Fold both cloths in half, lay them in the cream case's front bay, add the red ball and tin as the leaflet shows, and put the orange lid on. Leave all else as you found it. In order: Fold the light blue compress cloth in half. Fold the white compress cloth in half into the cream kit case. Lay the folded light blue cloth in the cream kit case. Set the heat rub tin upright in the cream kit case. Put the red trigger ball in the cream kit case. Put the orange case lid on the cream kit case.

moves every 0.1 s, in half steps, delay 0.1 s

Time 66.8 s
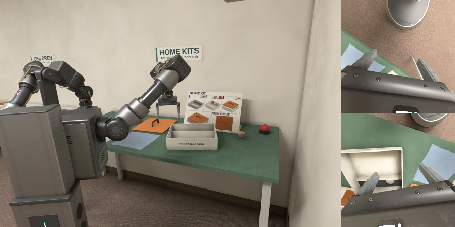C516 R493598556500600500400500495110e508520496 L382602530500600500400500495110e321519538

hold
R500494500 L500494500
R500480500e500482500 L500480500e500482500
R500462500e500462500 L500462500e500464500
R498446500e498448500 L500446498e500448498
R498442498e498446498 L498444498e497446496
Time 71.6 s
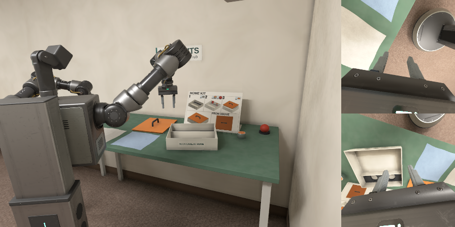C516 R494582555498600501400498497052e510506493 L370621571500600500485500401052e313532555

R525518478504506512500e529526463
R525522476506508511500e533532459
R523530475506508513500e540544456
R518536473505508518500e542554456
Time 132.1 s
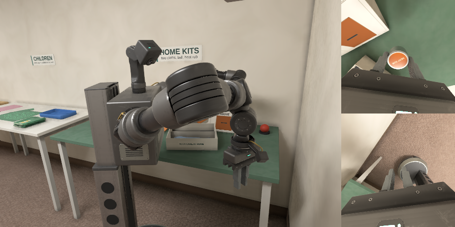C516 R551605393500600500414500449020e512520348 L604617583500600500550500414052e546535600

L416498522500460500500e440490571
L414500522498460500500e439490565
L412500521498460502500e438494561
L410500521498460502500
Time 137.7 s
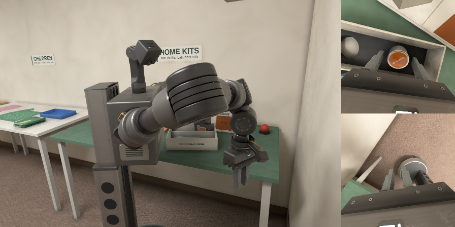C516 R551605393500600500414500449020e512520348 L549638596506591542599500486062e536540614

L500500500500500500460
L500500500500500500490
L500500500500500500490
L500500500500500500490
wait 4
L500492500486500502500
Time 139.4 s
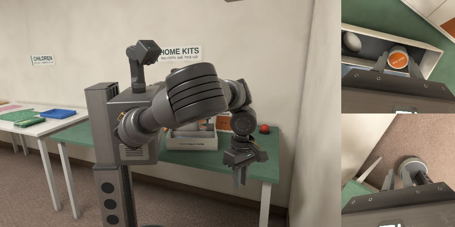C516 R550605393500600500414500449020e512520348 L550635596501600503599500486052e509546634

L500524500
L500526500
L500524500e503520504
L500516500
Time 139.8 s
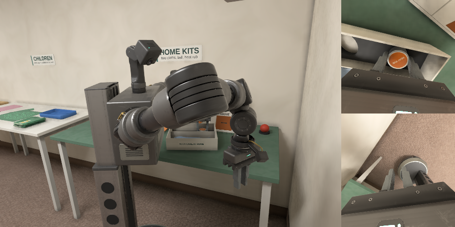C516 R551605393500600500414500449020e512520348 L550640596501600501599500486052e509549634

hold
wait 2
L500502500500500500524
L500500500
L500498500
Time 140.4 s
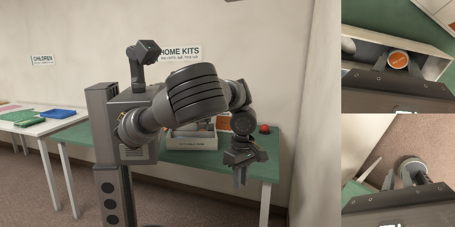C516 R551605393500600500414500449020e512520348 L550640596501600501599500487052e509550634

hold
hold
hold
hold
hold
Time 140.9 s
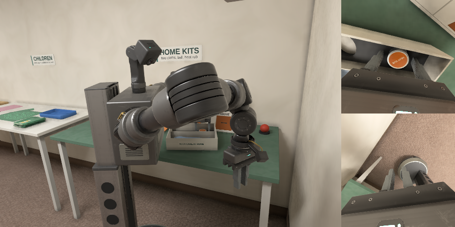C516 R551605393500600500414500449020e512520348 L550640596501600501599499487076e509550634

L500474500
L500446500
L506412501
L512402502500502500500
L523418505500514500500e499460492
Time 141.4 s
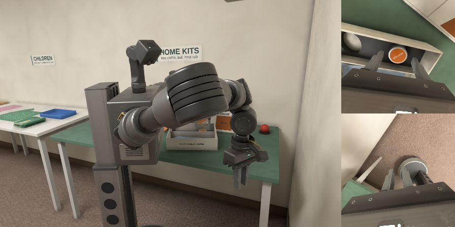C516 R551605393500600500414500449020e512520348 L550629596501600501599499486076e507546635

L531446508500526502500e512464486
L538470511500536502500e518472485
L542482512500540502500e522478485
L544488514500542500500
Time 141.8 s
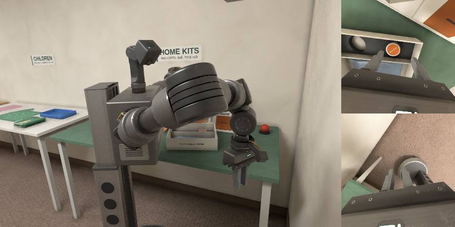C516 R551605393500600500414500449020e512520348 L556619597501600501595500470076e509540632

L546492514500542500500
L548494513500542500500
L550494513500542500500
L552494513500542500500
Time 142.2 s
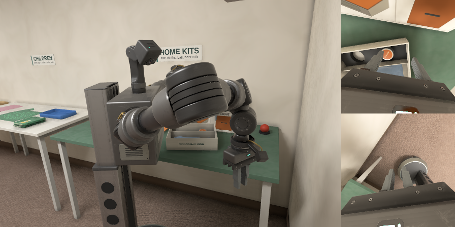C516 R551605393500600500414500449020e512520348 L565618600500600501583500445076e515538629

L550494513500540500500
L550494513500540498500
L550494513500540498500
L548494513500540500500
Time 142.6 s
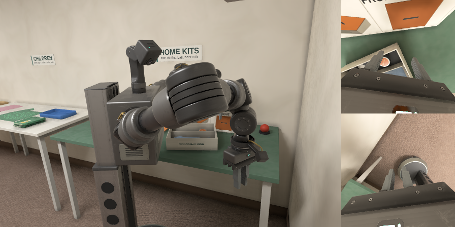C516 R551605393500600500414500449020e512520348 L575617602500600500566500425076e521536625

L544496514500538500500e534484471
L538496511500532500500
L529496508500524498500
hold
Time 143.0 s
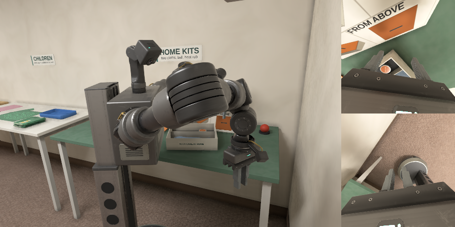C516 R551605393500600500414500449020e512520348 L583616604499600500547500412076e526533620

L506498501500506500500
L500500500
hold
hold
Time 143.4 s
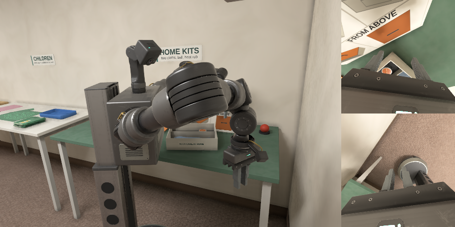C516 R551605393500600500414500449020e512520348 L584616605499600500543500410076e527533620

B504500497
B515500490
B530500481
B545499477
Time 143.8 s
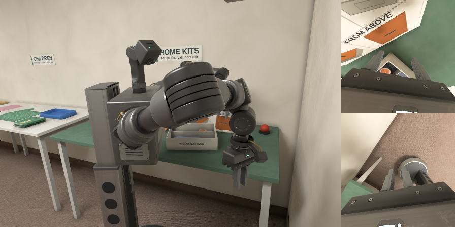C516 R550604390501600500412500452020e511520345 L591615600500600499540499408076e538533616

R510506497 L512504496 B555499473
L508504499500500500500 B559499469
B558500469
B550500473
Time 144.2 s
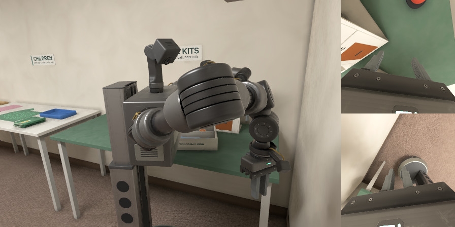C516 R564605378500600500408500461020e520520337 L625616583500600500531500405076e574533604

B539501478
B523501487
hold
L491496505
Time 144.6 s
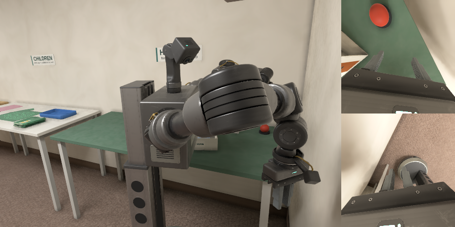C516 R572605370499600500406500466020e525520333 L645616571499600500526500403076e590533597

hold
L498498500
hold
hold
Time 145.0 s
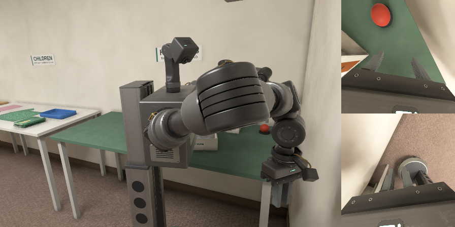C516 R571605370500600500406500466020e525520333 L643616572500600500526500403076e589533597

hold
hold
hold
hold
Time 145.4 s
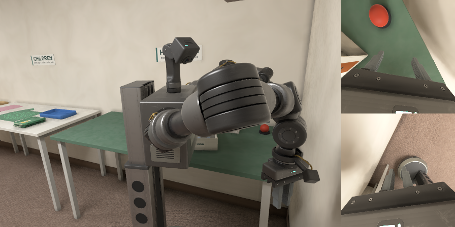C516 R571605370500600500406500466020e525520333 L643616572500600500526500403076e590533597

hold
L511508519500500500508 B500500500
L522516541
L538526565
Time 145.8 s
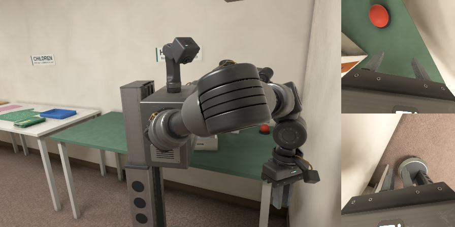C516 R571605370500600500406500466020e524520333 L645616573500600500526500403084e590534597

L548532578
L553536587
L551536586
L543544573
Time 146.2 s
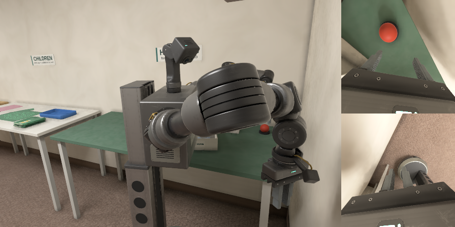C516 R571605370500600500406500466020e524520333 L653623588499600499526499403084e595539594

L532554554e530554482
L519562532e523560491
L508564515
L501558504
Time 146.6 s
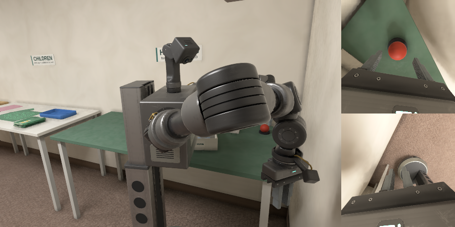C516 R571605370500600500406500466020e524520333 L659633597499600499526500403084e599549591

L500548498
L500528498
hold
hold
